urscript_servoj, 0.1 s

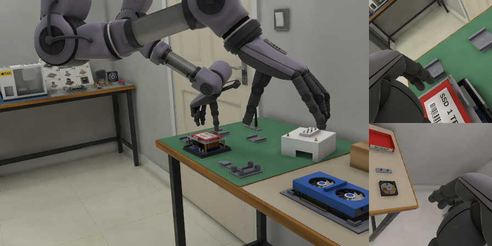R joints -14 8 119 5 -68 4, 400 -300 303, 0 0 -100, 100 0 0, 96, tips 15 -12 123, 26 105 124, 5 106 125, -16 106 122, -40 102 103. L joints -27 0 84 -24 -86 146, 101 366 98, 1 1 -100, 74 -67 0, 87, tips 15 6 124, 25 -96 127, 5 -95 125, -11 -40 66, -27 -37 59. Torso joints 763. Base. Camera 434 -942 475, -30 92 -26, 96 29 -7
servoj([-0.2467, 0.1355, 2.0791, 0.0927, -1.1830, 0.0704]) # right
rq_move(0) # right
set_thumb([0.015, -0.012, 0.123]) # right
set_index([0.026, 0.105, 0.124]) # right
set_middle([0.005, 0.106, 0.125]) # right
set_ring([-0.016, 0.106, 0.122]) # right
set_little([-0.040, 0.102, 0.103]) # right
servoj([-0.4730, 0.0051, 1.4694, -0.4233, -1.5071, 2.5479]) # left
rq_move(25) # left
set_thumb([0.015, 0.006, 0.124]) # left
set_index([0.025, -0.096, 0.127]) # left
set_middle([0.005, -0.095, 0.125]) # left
set_ring([-0.011, -0.040, 0.066]) # left
set_little([-0.027, -0.037, 0.059]) # left
set_torso([0.763])
set_base([0.000, 0.000, 0.0000])

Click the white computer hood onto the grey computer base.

servoj([-0.4572, -0.0170, 1.4448, -0.5681, -1.3959, 2.3578]) # left
rq_move(67) # left
set_thumb([0.015, -0.005, 0.125]) # left
set_index([0.024, -0.090, 0.125]) # left
set_middle([0.005, -0.084, 0.125]) # left
set_ring([-0.012, -0.040, 0.065]) # left
